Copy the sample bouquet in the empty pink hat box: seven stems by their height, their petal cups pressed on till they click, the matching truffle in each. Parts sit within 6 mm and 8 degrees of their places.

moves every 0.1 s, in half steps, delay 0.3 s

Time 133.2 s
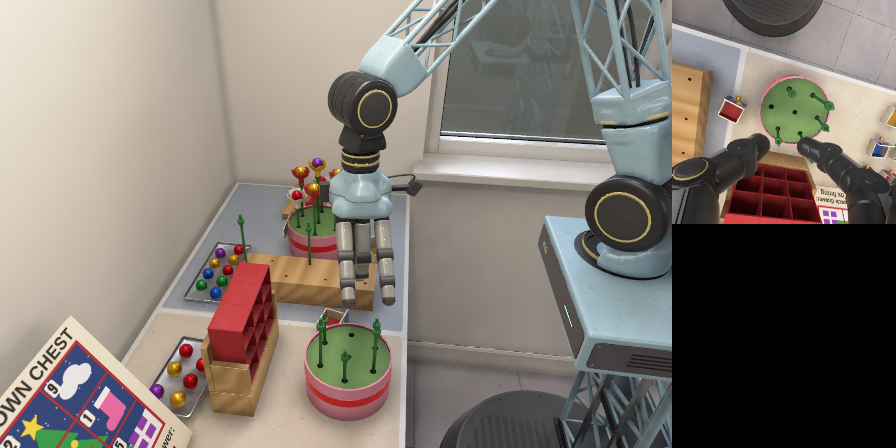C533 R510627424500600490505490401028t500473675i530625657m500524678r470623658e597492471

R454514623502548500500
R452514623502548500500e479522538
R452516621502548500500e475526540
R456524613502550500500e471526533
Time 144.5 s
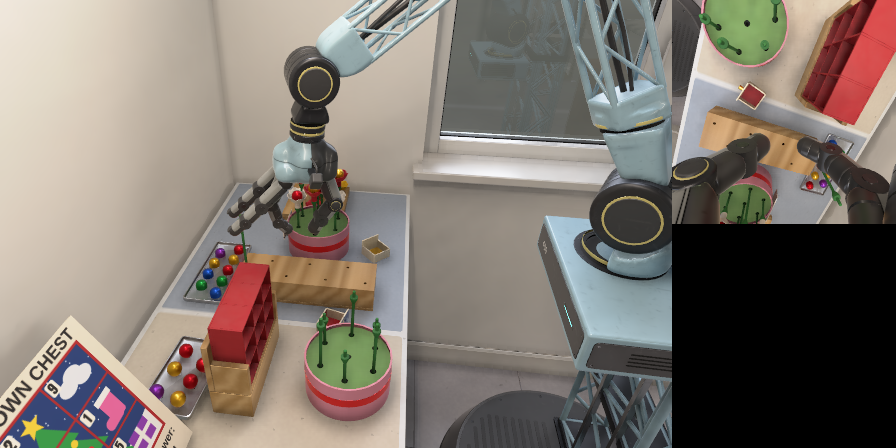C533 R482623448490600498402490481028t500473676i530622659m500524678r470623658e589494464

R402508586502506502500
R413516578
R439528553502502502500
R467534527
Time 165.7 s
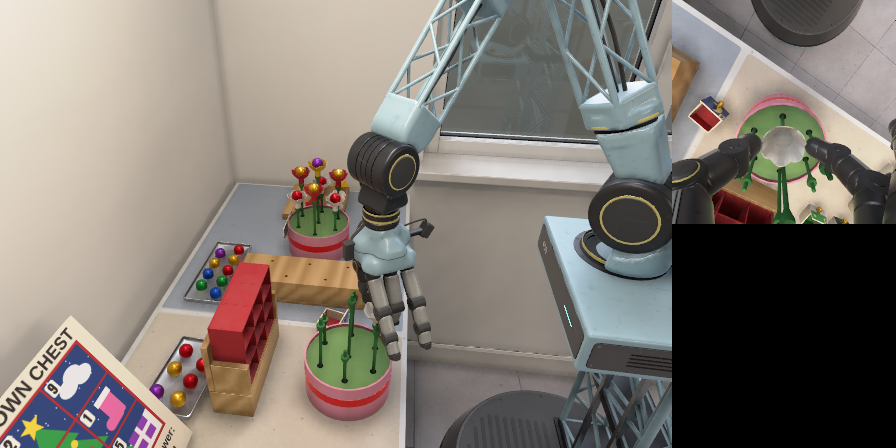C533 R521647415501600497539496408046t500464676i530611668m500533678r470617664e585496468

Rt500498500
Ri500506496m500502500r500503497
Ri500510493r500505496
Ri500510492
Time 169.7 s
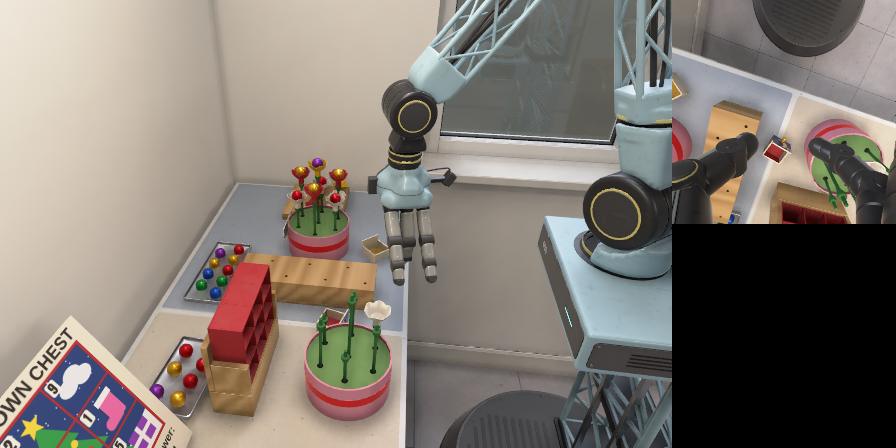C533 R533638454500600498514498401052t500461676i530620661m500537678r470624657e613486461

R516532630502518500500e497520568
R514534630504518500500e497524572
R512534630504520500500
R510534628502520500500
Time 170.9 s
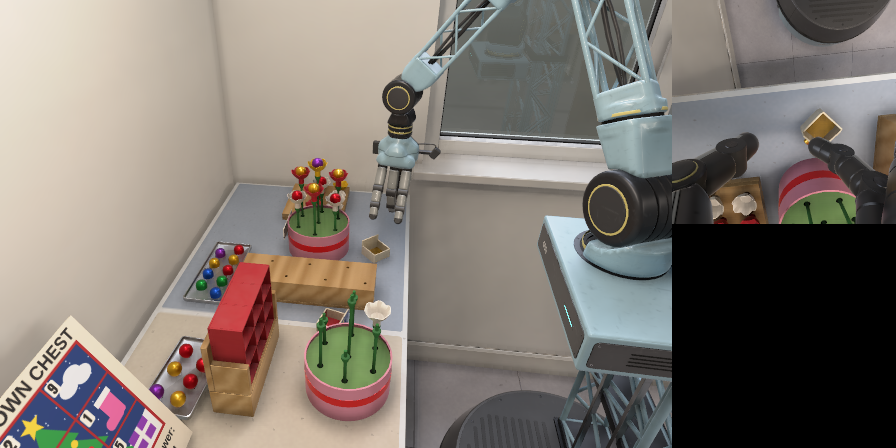C533 R540659536500600497470497405052t500461676i530620661m500537678r470624657e612503504

R452514625502538500500
R436508615502540500500
R410500590504540502500e443558537
R389492564504538502500
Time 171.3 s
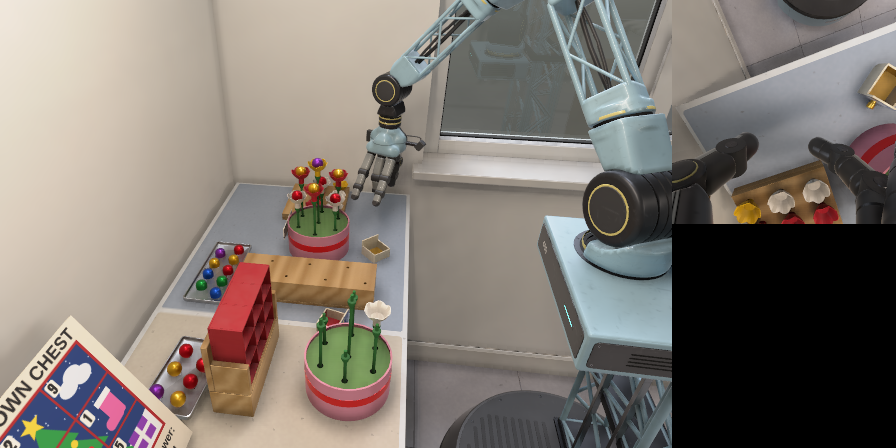C533 R535664563499600496447496415052t500461676i530620662m500537678r470624657e608514517

R382492526502528500500
R386500494502518500500
R420518483
R456528485
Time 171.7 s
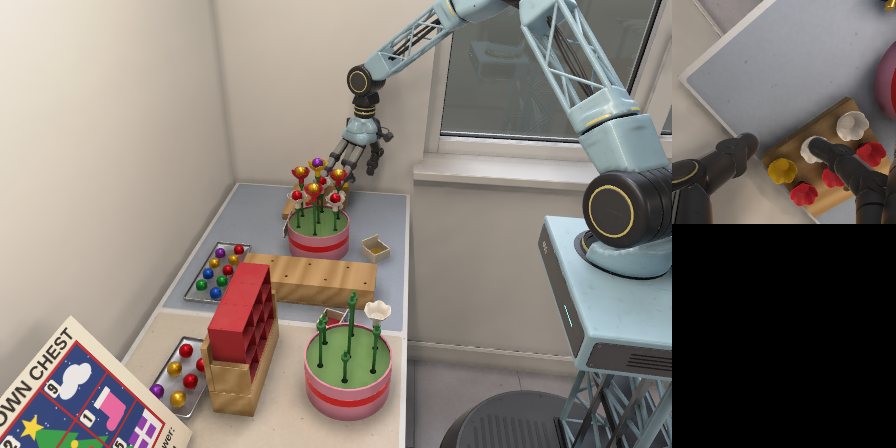C533 R517663580498600497425496434052t500461676i530620661m500537678r470624657e597526526

R484524494502502502500
R494510496
hold
hold
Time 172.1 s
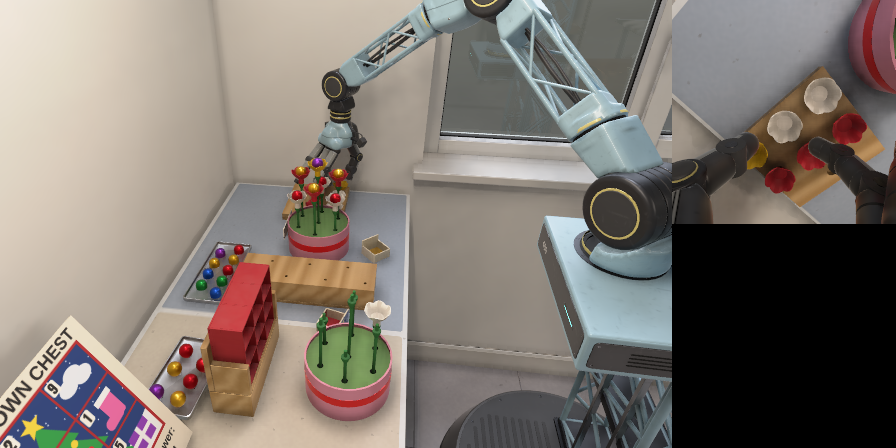C533 R503667578498600497422497438052t500461676i530620661m500537678r470624657e585534526

R500514498
R502530498
R502540498
R500540500
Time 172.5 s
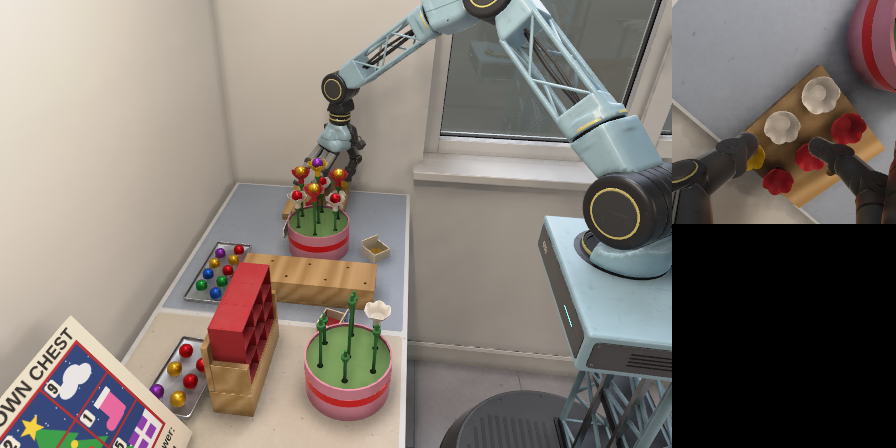C533 R502668577497600498421497438052t500461676i530620661m500537678r470624657e585534526

R500536498
R500530498
R500516500
hold
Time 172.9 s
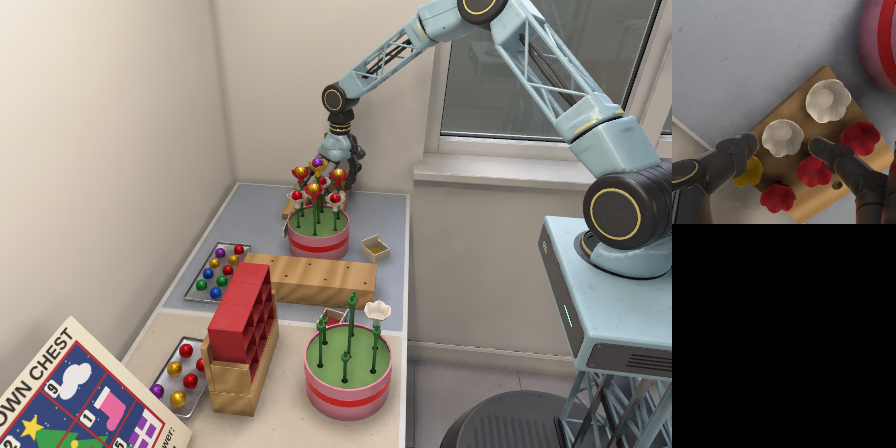C533 R503676577497600498421497438052t500461676i530620661m500537678r470624657e583537528

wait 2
Rt500504500m500496500
Rt500506500m500495500
Rt500506500m500495500
Rt500502499m500498499
Rt500503499i500503498m500495499r500496504
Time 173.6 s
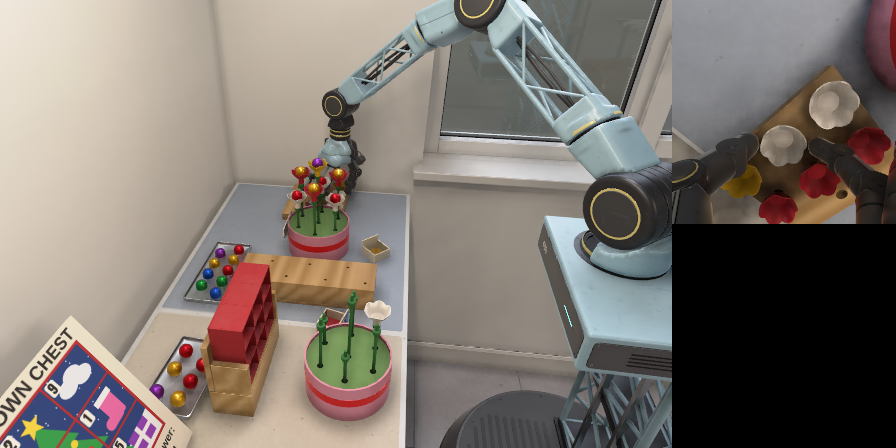C533 R503679577497600498421497438051t500462676i530620661m500536678r470624657e582539529

Ri500500499r500494505
R500486500t500503499i500498501m500494499r500493506
R500460500i500495504m500495499r500494505
R500424500i500494505r500494505
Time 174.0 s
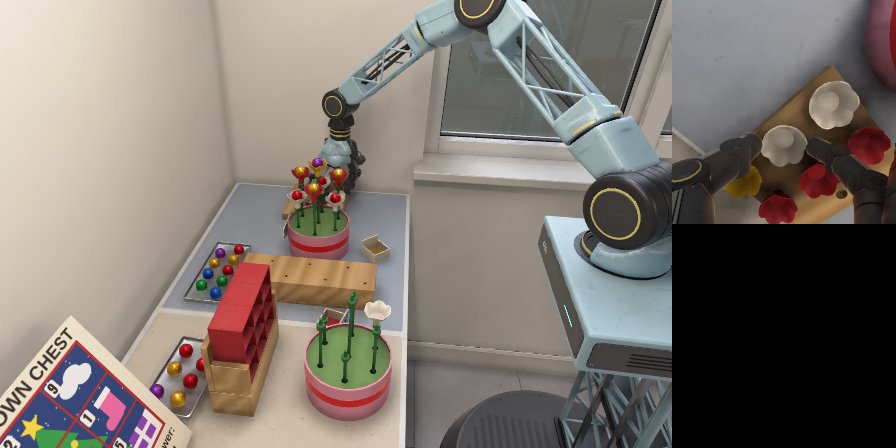C533 R503679577497600498421497438045t500465676i530620661m500533678r470624657e582539529

R502394498i500493505r500496503
R506374496
R512366490
R514366480r500499500
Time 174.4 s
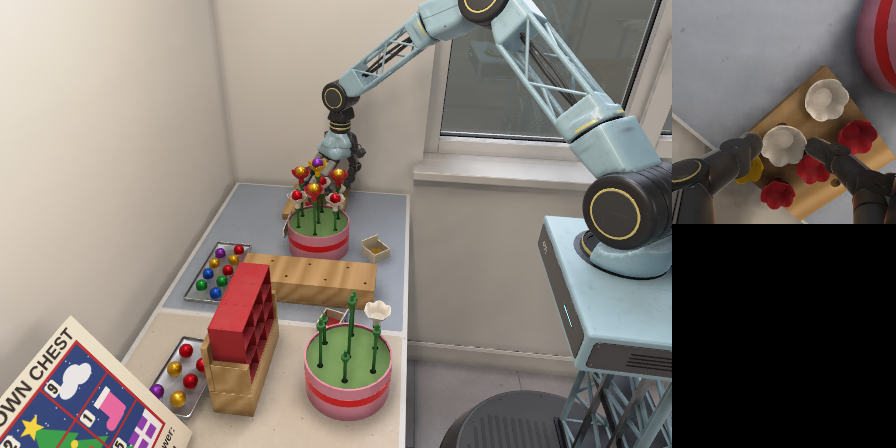C533 R502671577497600498421496438044t500465676i530616664m500532678r470616664e584535527

R517368466498498500500e545434453
R517376446498494500500i500499500r500497501
R519386426498494498500
R514404404498492498500
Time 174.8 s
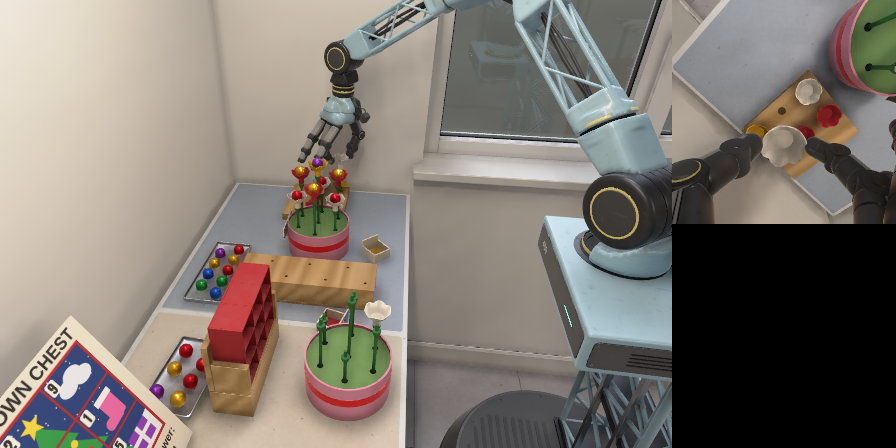C533 R505644575497600499421496438044t500465676i530611667m500532678r470613666e591521518

R508424386498492498500
R506446374498492498500
R500462366498492498500
R497478362498492500500
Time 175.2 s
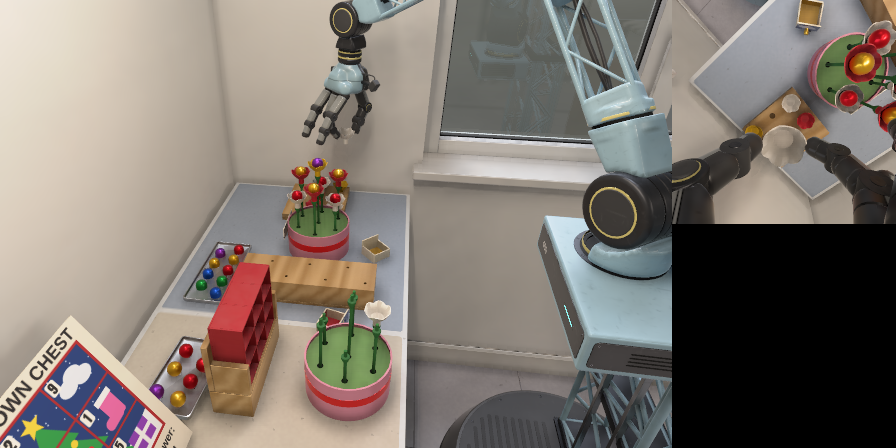C533 R508620561496600498424496435044t500465676i530610668m500532678r470610667e600506504

R495488362498492500500
R493496362498492498500e513474440
R491502360498494498500e509478446
R489508362498494500500e505482450
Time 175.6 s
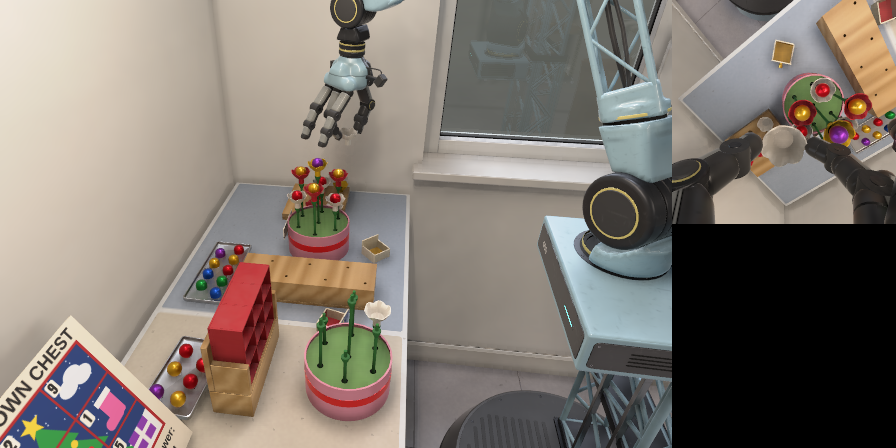C533 R508612534497600498428496430044t500465676i530610667m500532678r470610667e605495487

R489512362498494500500
R489514362498494500500
R486516364498496500500
R486518364500496500500
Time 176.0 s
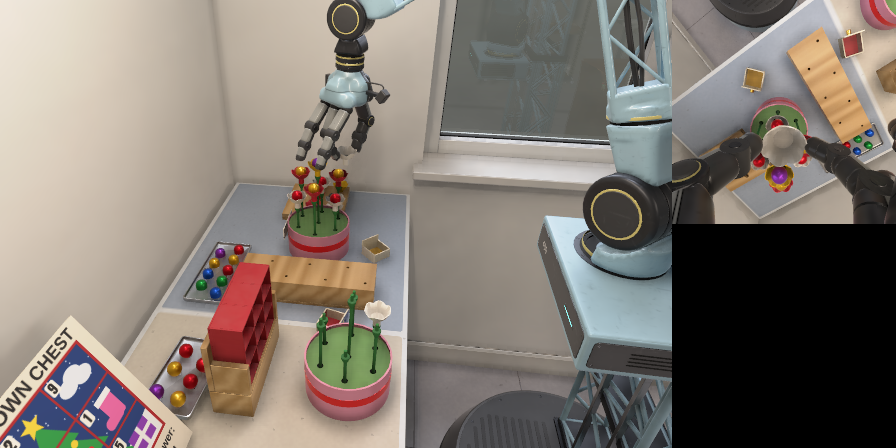C533 R507612505497600498432497427044t500465676i530610667m500532678r470610667e607490474

R484520364500494500500
R484520366498494500500
R484520366498496500500
R484524366498496500500e466508487
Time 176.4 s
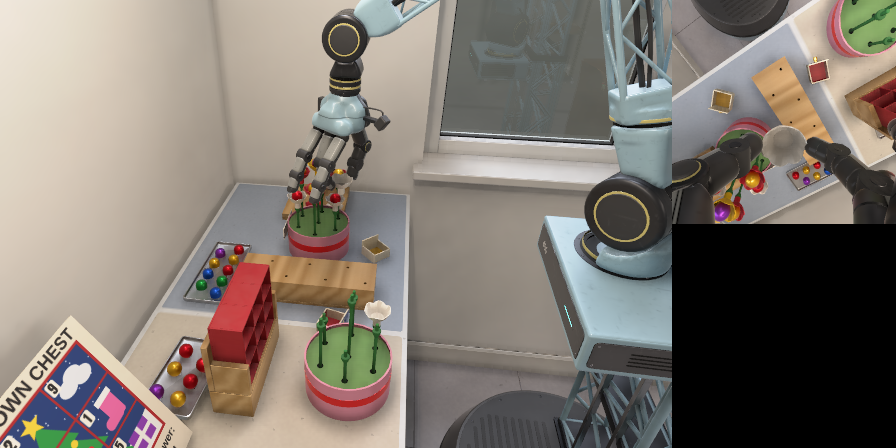C533 R504615476497600498434497425044t500465676i530610667m500532678r470610667e606488465

R484526364498494500500e460512491
R484530372498492500500
R484534380498492502500
R488540404498490502500
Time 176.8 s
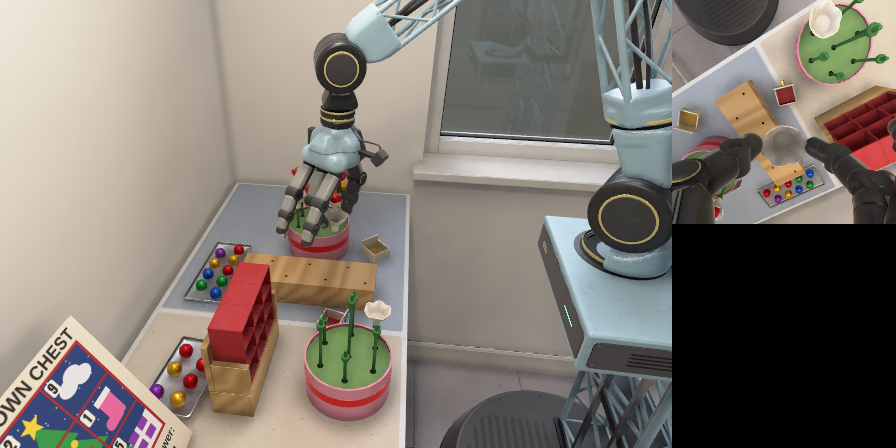C533 R501620447498600498437497423044t500465676i530610667m500532678r470610667e600489460

R493542440498488500500
R496532474498492500500
R498516492
R500502498500498502500
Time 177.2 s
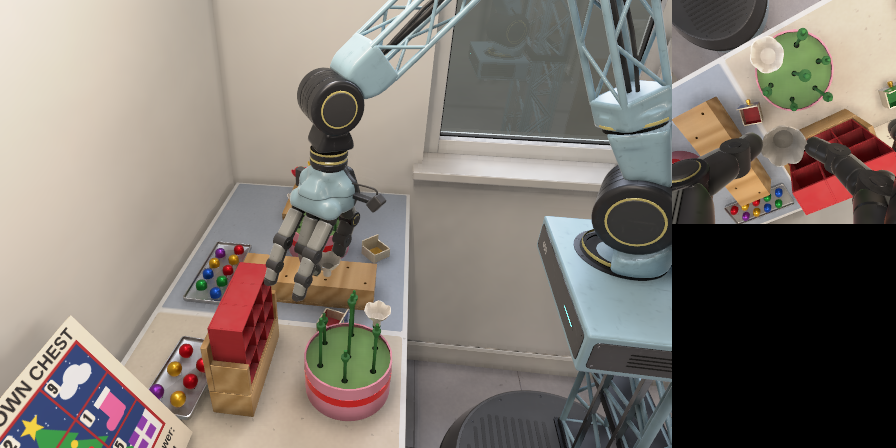C533 R498627422498600498441497419044t500465676i530610667m500532678r470610667e589492458

hold
R500500502
R498510502
R496530500
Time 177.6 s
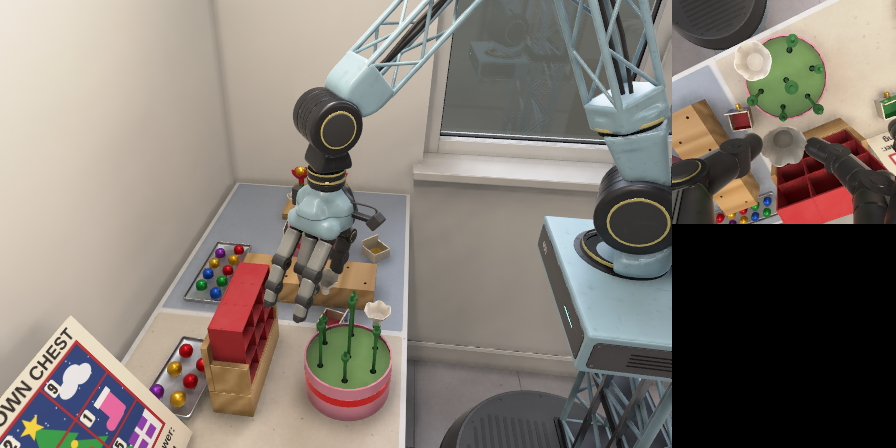C533 R497631419498600497445497417044t500465676i530610667m500532678r470610667e585494458

R496544498
R498546498
R500536500
R502530500
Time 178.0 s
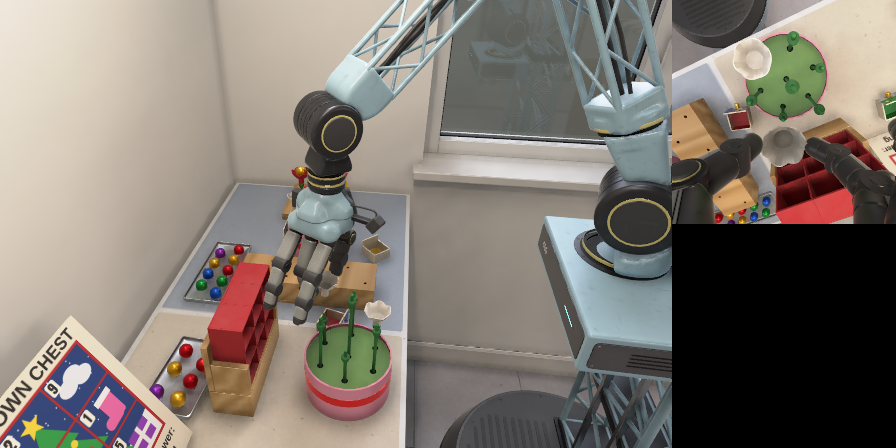C533 R497634419497600497445497417044t500465676i530610667m500532678r470610667e583495458

R500524500
R500522500
R500516500
hold
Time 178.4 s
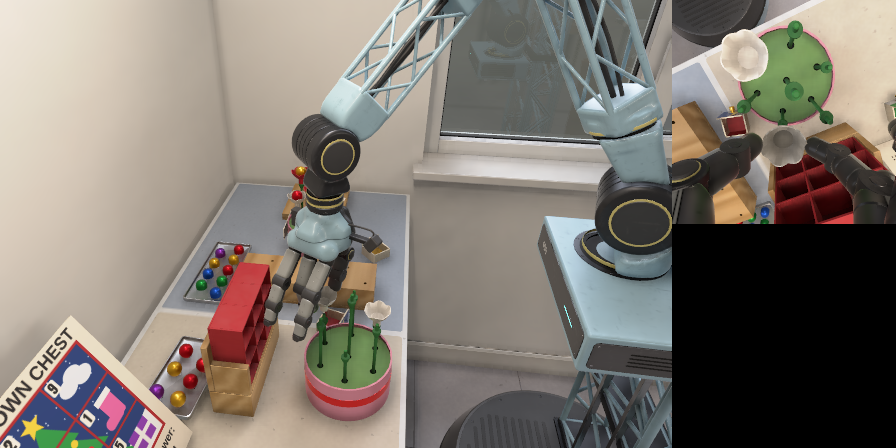C533 R497642419498600497445497417044t500465676i530610667m500532678r470610667e578498459

hold
hold
R502506500
R502510498t500502500m500496499
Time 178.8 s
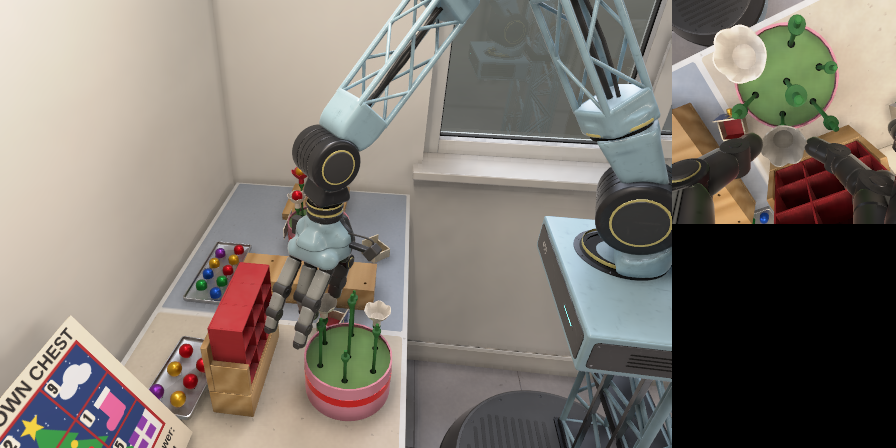C533 R497646418498600497445497417044t500465676i530610667m500532678r470610667e576499459

R502508498t500501500m500499500
Rt500499500m500501500
hold
Rt500499500m500501500
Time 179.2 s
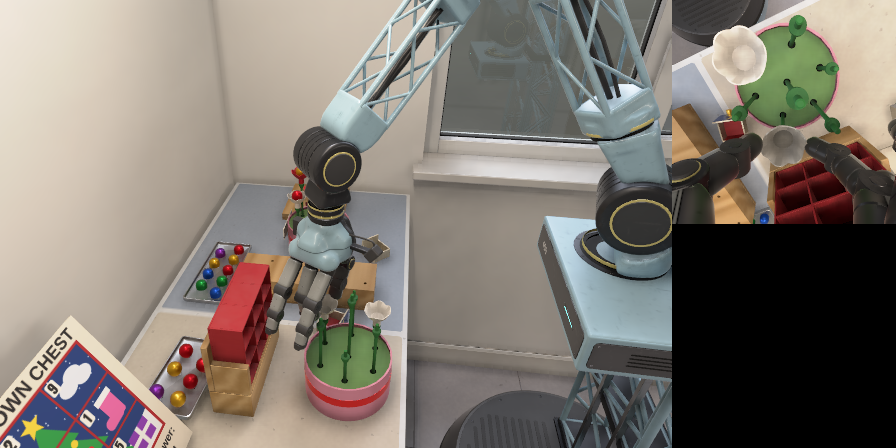C533 R497647418498600497445496417044t500465676i530610667m500533678r470610667e575499459

Rt500499500m500501500
R500500500t500497500m500502500
Rm500502500
Ri500504497r500504498
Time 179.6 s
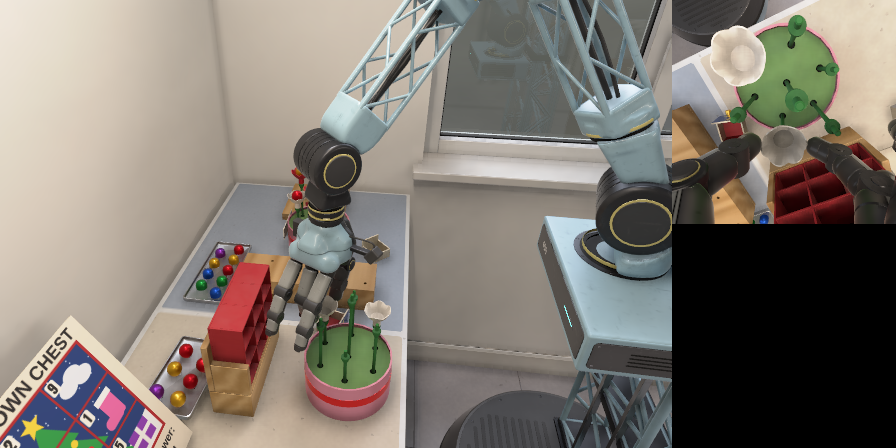C533 R497647418498600497445496417047t500464676i530610667m500534678r470610667e575500459

Ri500509494r500508494
Ri500511492r500509494
Ri500509493r500508494
Ri500506496r500506495
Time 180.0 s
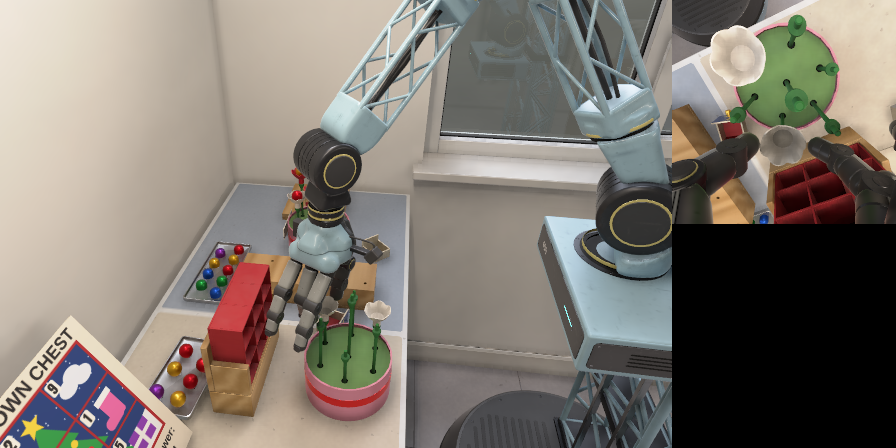C533 R497647418498600497445496417051t500462676i530612666m500536678r470613666e575500459

Ri500504497r500504496
Rr500503497
hold
Rr500501500
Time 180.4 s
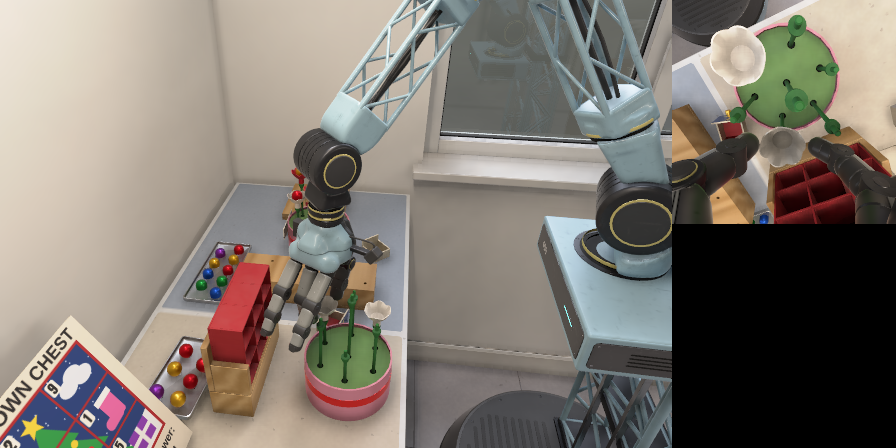C533 R497647418498600497445496417051t500462676i530624658m500536678r470622659e575500459

R500496500
R498486502
R496476500
R492472492
R484478482502500498500
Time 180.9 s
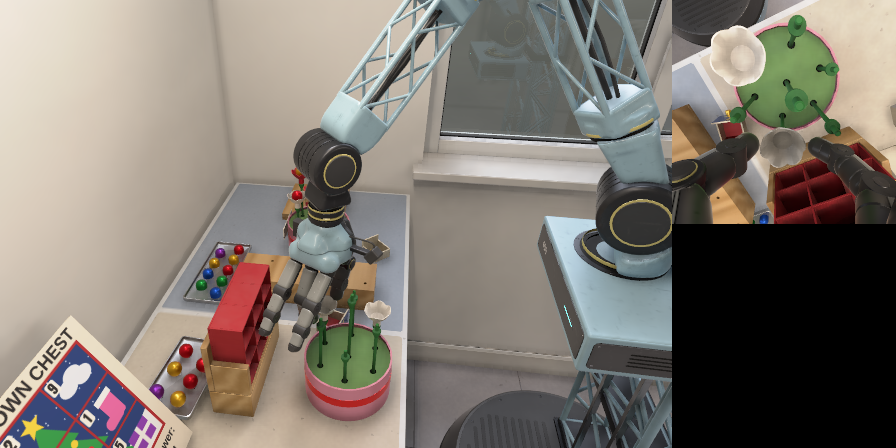C533 R497647418498600497445496417051t500462676i530624657m500536678r470625657e575499459

R477490468502500496500
R475506464502500496500
R481518470502500498500
R486524480502500500500
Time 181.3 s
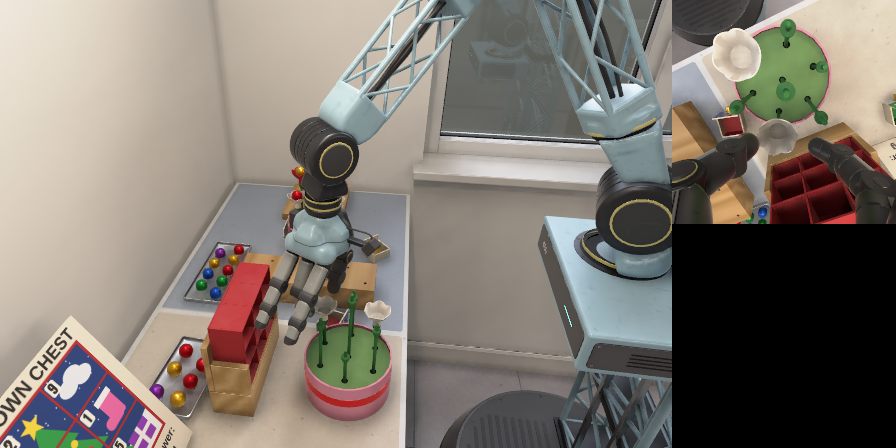C533 R495642417498600498445497417051t500461676i530624657m500536678r470624657e576498458

R494526490
R498526496500500500500e480512504
R500522500e484510508
R500518502
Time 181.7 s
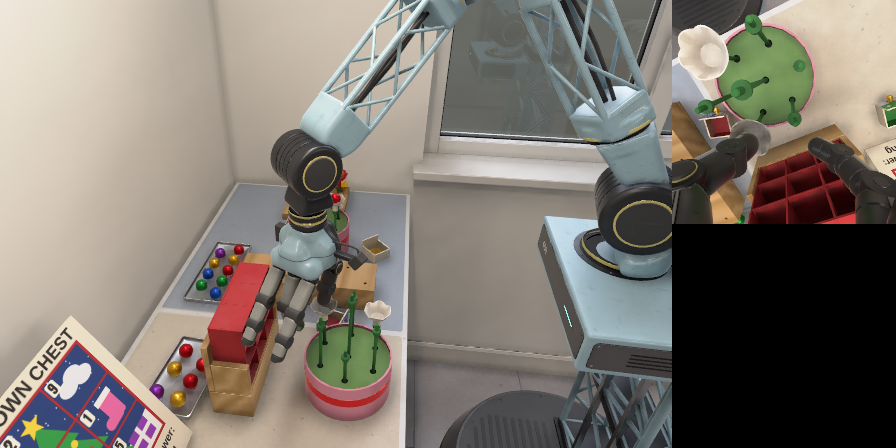C533 R491645410500600499445499417051t500461676i530624657m500536678r470624657e569502455

R500520500
R500522500
R500520502t500498501
hold
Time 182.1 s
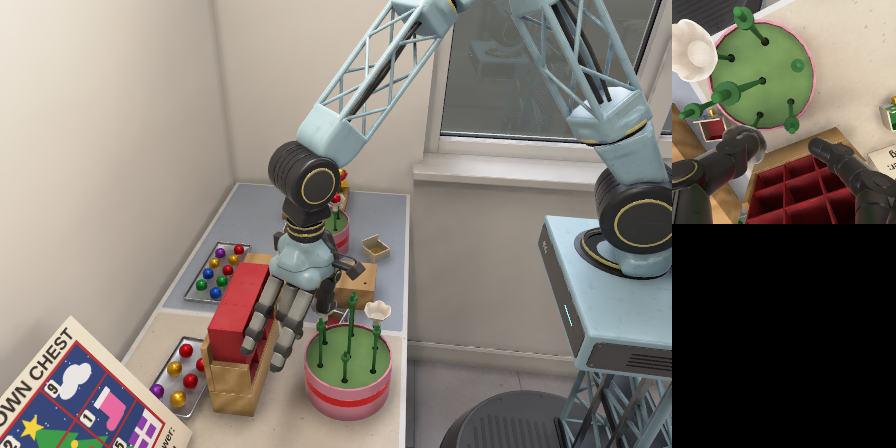C533 R491648410500600500445500417051t500462675i530624657m500536678r470624657e566504456

Rt500497502
Rt500496503
R500512500
R500490500t500496503
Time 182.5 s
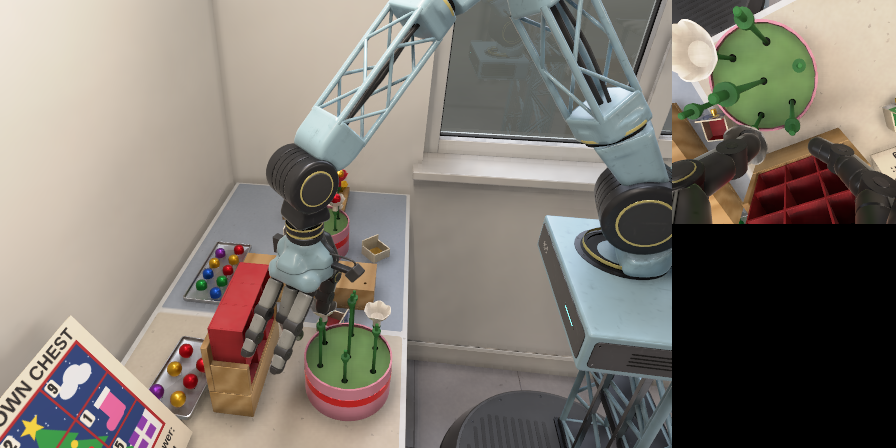C533 R491649410501600502445502417050t500463674i530624657m500536678r470624657e565505455

R500464502
R504434506t500499500
R510420518t500501499
R521430546498488502500t500502499
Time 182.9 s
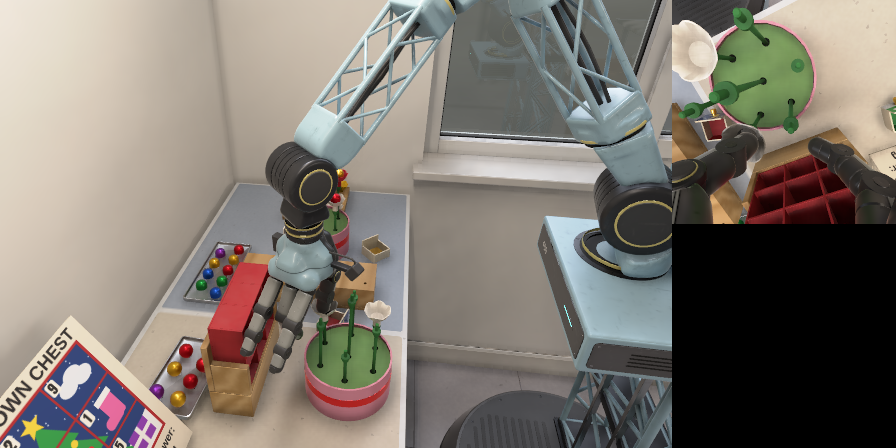C533 R491647410501600501445501417053t500460677i530624657m500536678r470624657e566504455

R533446577498478500500
R542462597498470500500e576466513
R544472603500468498500
R546482605500468498500
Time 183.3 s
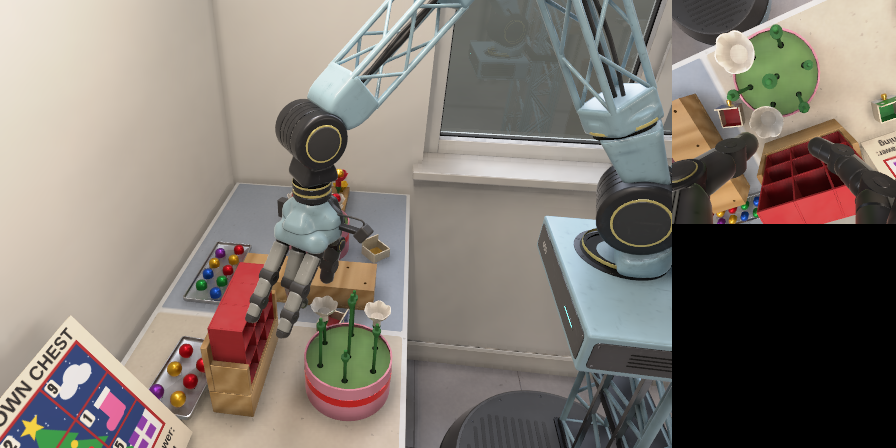C533 R494632416499600499449499414052t500461676i530624657m500536678r470624657e578497457

R544488611500468500500
R546496617500468500500
R546500617500468498500
R544504621500468498500
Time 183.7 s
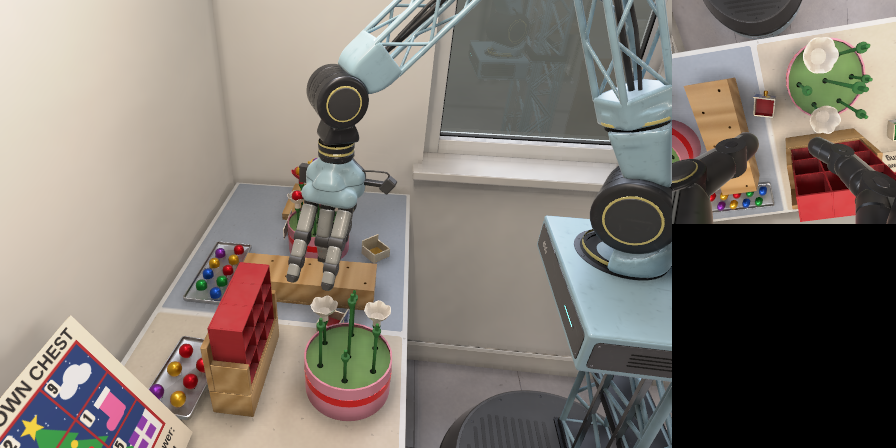C533 R503627438499600498471498404052t500461676i530624657m500536678r470624657e594491460

R542508625500468498500
R542512625500468500500
R540516625500470500500
R536520627500470500500
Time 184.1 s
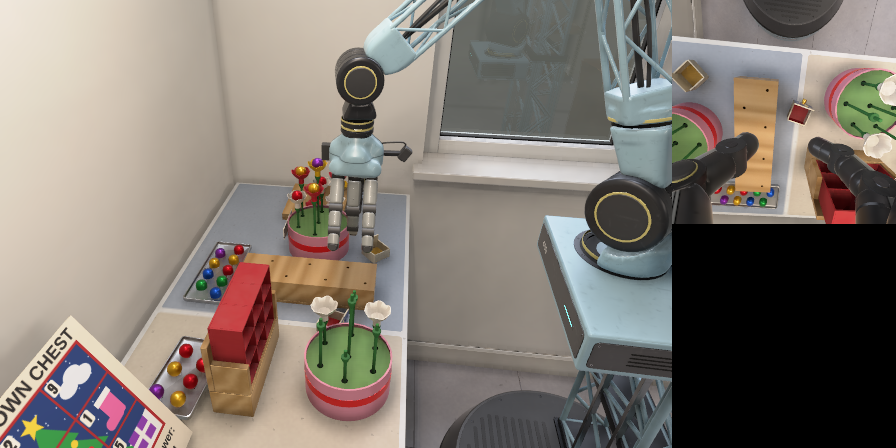C533 R512627463500600498494498400052t500461676i530624657m500536678r470624657e604488464

R534524627502470500500e513518562
R530528627502470500500
R526530626502472500500
R520532626500472500500
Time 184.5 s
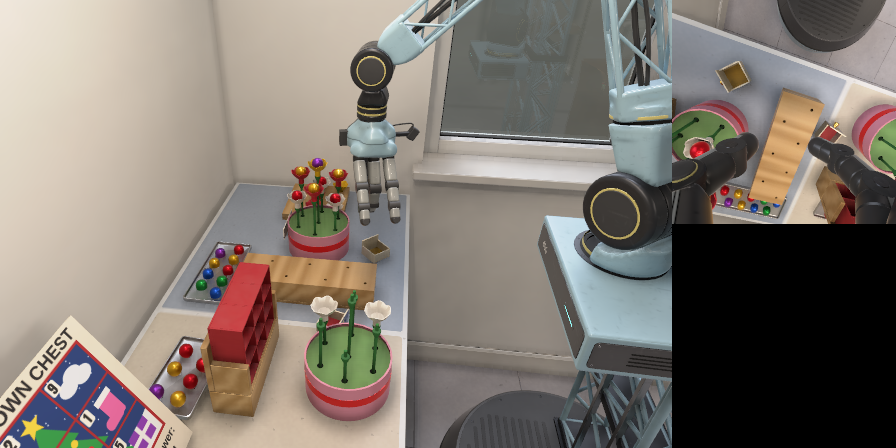C533 R520631489500600497517497402052t500461676i530624657m500536678r470624657e609489473

R516538626500472498500
R510540620502472500500e502548592
R500540608502476500500e502550588
R494540602502476500500
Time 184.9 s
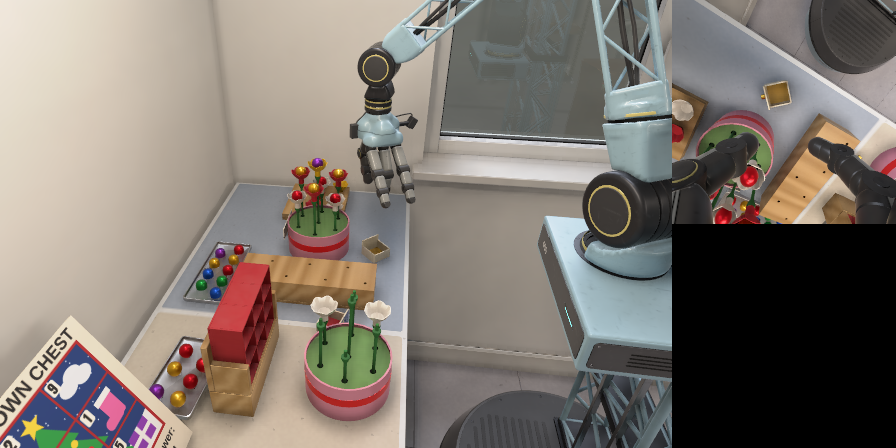C533 R525637516501600496538496408052t500461676i530624657m500536678r470624657e612495489

R480546606502474500500
R466556607502474500500
R446562599502474500500
R428566583502476500500
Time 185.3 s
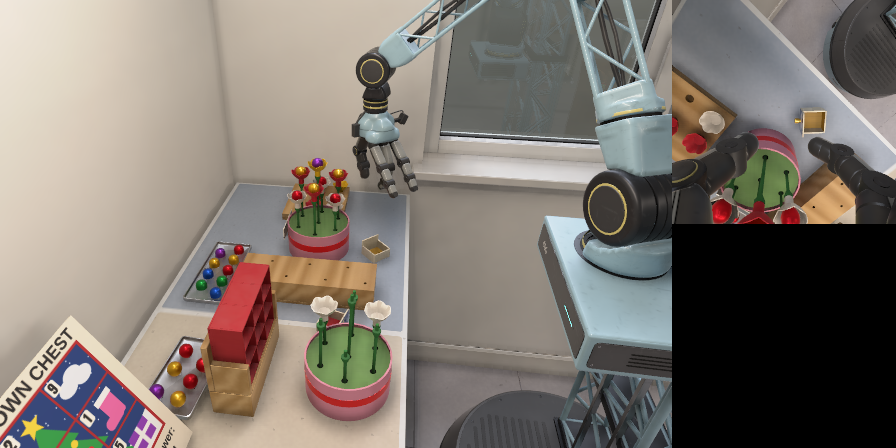C533 R525646539502600496555496416052t500461676i530624657m500536678r470624657e612506508

R411564554502482502500
R409560528502490502500
R430550507504500500500
R458538497504504500500
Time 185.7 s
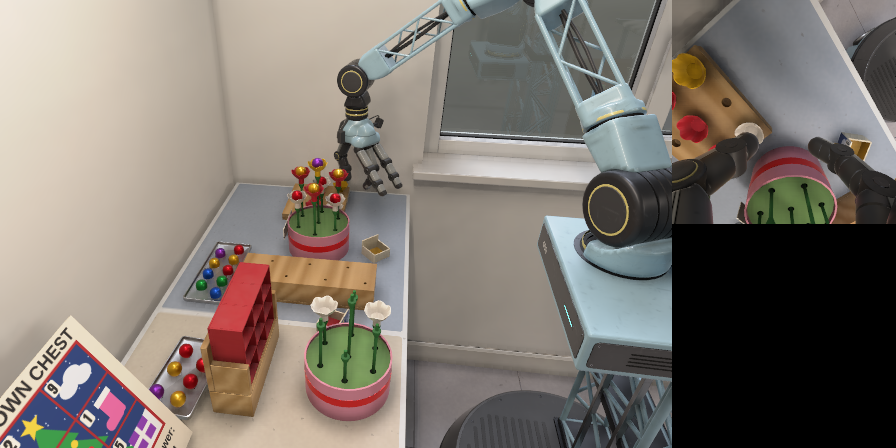C533 R514659559503600496569495428052t500461676i530624657m500536678r470624657e604523526

R480520494504504502500
hold
hold
hold
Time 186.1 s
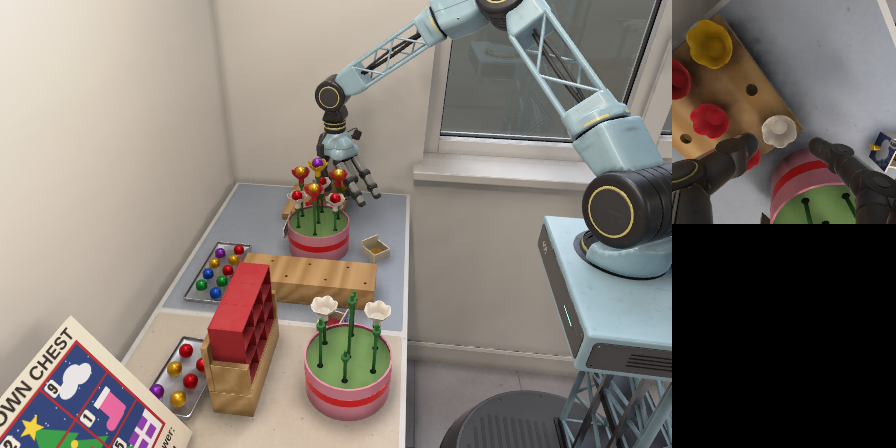C533 R502668561503600496570495429052t500461676i530624657m500536678r470624657e592536531

hold
R500504500
R498522500
R494544500
